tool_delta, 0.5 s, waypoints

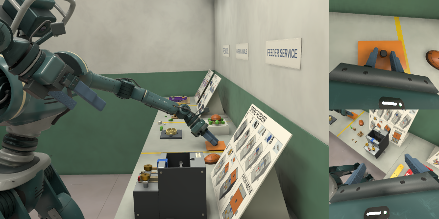R -172 102 658, 58 67 46, 68 -8 -73, 110. L 220 436 1472, 69 68 -23, -32 0 -95, 34. Base. Camera 1263, -1 18 98, 100 4 0

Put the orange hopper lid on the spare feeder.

R500500500 L505500496500500500466 B500500500
